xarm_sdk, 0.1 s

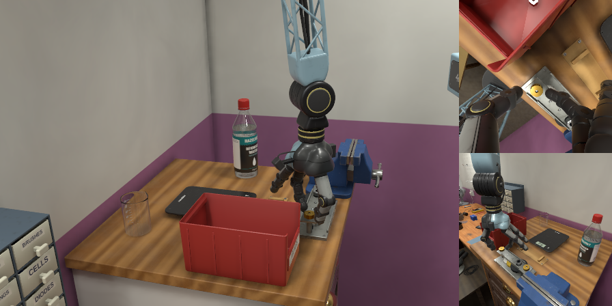R 454 -141 77, 0 0 -100, 45 -89 0, 43, tips 0 -37 176, 30 121 160, 0 29 177, -30 121 160. Camera 588 925 643, 5 -93 -36, -100 -3 -5
arm.set_servo_cartesian([454.1, -141.2, 77.1, 179.9, 0.3, 26.7])
arm.set_gripper_position(242)
arm.move_thumb(0.0, -37.2, 176.2)
arm.move_index(30.3, 121.2, 160.0)
arm.move_middle(0.0, 29.5, 176.7)
arm.move_ring(-30.3, 121.2, 159.8)

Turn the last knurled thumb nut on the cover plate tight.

arm.set_servo_cartesian([455.0, -142.5, 76.2, 179.9, 0.2, 26.6])
arm.set_gripper_position(305)
arm.move_thumb(0.0, -37.6, 176.0)
arm.move_index(30.3, 124.9, 156.7)
arm.move_middle(0.0, 41.0, 178.5)
arm.move_ring(-30.3, 124.5, 157.2)
